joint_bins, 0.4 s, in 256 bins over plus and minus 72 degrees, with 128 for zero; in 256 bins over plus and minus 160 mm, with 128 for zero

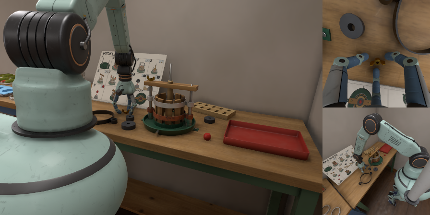R joints -18 47 98 -3 30 -55, 488 167 14, 0 0 -100, 25 97 0, 44, tips 0 -29 146, 27 16 146, -26 15 146. Torso joints 315. Base. Camera -321 -384 366, 86 39 -32, 42 -91 2

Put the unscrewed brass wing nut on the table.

128 128 128 128 128 128 77 128 128 128 126 127 128 131 126 128 128 128 128 128
